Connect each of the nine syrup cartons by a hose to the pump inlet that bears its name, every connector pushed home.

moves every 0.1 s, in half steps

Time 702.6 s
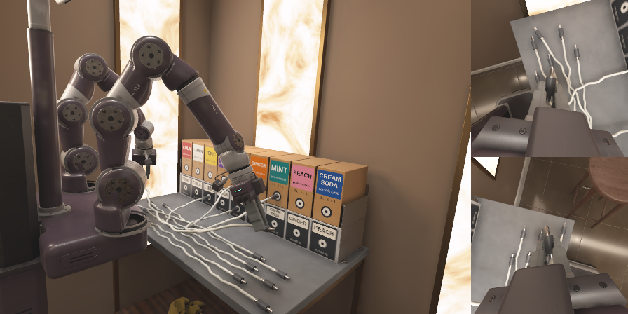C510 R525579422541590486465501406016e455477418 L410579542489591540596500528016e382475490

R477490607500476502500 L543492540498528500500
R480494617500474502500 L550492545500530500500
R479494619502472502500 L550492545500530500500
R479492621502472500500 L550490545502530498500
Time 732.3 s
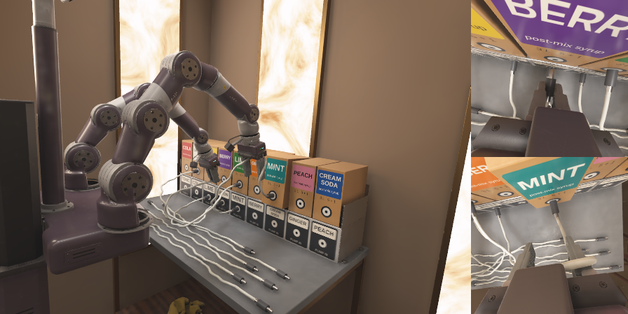C510 R524564493517597519570502428056e466479438 L485585562530591529569500428016e419494513

hold
hold
hold
R493484493496502499500
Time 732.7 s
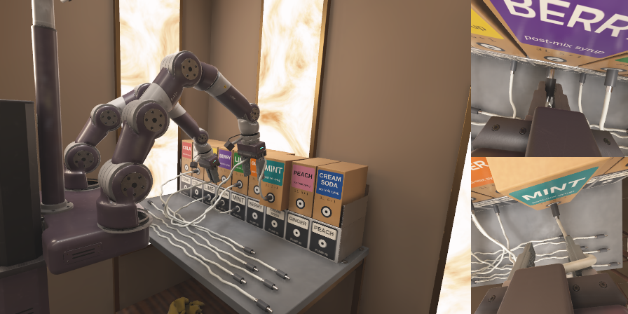C510 R524563492516597517569502428056e466479438 L485585562530591529569500428016e419494513

hold
hold
R502498500
hold
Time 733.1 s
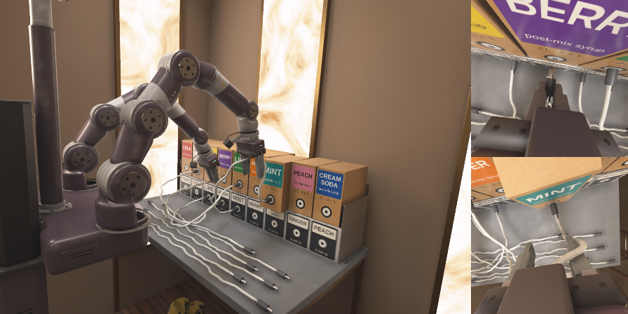C510 R523562492516597516569500428056e465479438 L485585562530591529569500428016e419494513

hold
R495500495
R491508493498500500500
R484518488496502501500
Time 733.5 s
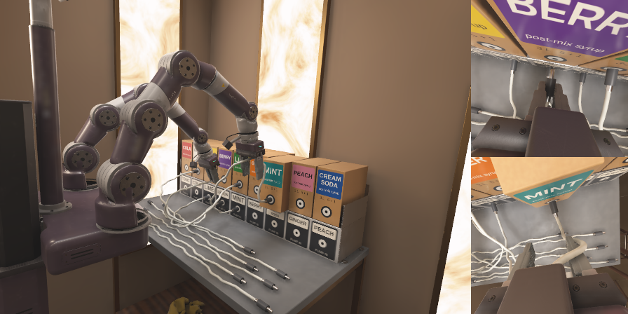C510 R522563491516598515569500428056e465479438 L485585561530591529569500428016e419494513

R479528485496504499490
R474536478496506501500
R467538473496508503500
R463544470496512503500
